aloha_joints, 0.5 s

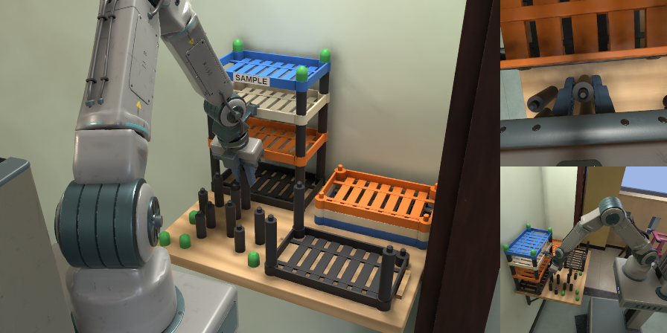R joints -20 44 -19 111 43 12 -27, 588 38 843, 34 -4 -94, -10 -99 0, 22. Torso joints 523. Base. Camera -438 -396 1473, 81 33 -47, 37 -93 -3
[-0.355, 0.759, -0.327, 1.936, 0.758, 0.203, -0.473, 0.20, 0.523, 0.000, 0.000, 0.000]

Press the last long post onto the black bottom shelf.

[-0.348, 0.713, -0.374, 1.956, 0.766, 0.249, -0.494, 0.00, 0.524, 0.000, 0.000, 0.000]
